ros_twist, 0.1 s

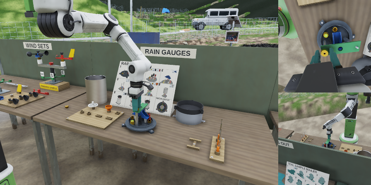R 594 -236 131, 0 0 -100, 100 -1 0, 33. Base. Camera -285 -599 548, 88 35 -33, 37 -93 0

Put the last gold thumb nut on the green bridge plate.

twist: {linear: {x: -0.003, y: 0.003, z: 0.040}, angular: {x: 0.00, y: 0.00, z: 0.00}}
gripper: {position: 0.033}
cmd_vel: {linear: {x: 0.000, y: 0.000}, angular: {z: 0.00}}
